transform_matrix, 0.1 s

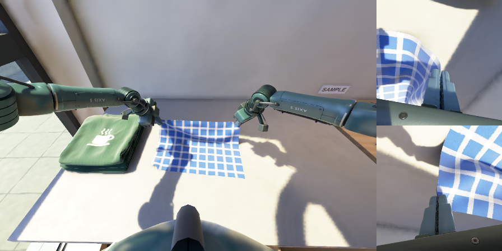R 622 -237 906, 40 8 -91, -48 87 -13, 2. L 632 134 905, 38 -35 -86, 91 0 41, 2. Base. Head 0 41. Camera 114 0 1340, 75 0 -66, 0 -100 0
right matrix: -0.780 -0.478 0.404 0.622 -0.490 0.868 0.083 -0.237 -0.391 -0.133 -0.911 0.906; gripper: 0.002
left matrix: 0.145 0.913 0.381 0.632 0.937 -0.003 -0.348 0.134 -0.317 0.408 -0.856 0.905; gripper: 0.002
base: 0.000 0.000 0.000
head: -0.001 0.722

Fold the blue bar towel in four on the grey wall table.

right matrix: -0.742 -0.474 0.474 0.615 -0.496 0.864 0.087 -0.237 -0.450 -0.171 -0.876 0.897; gripper: 0.000
left matrix: 0.161 0.878 0.450 0.626 0.939 0.005 -0.345 0.135 -0.305 0.478 -0.824 0.898; gripper: 0.006
head: -0.001 0.723
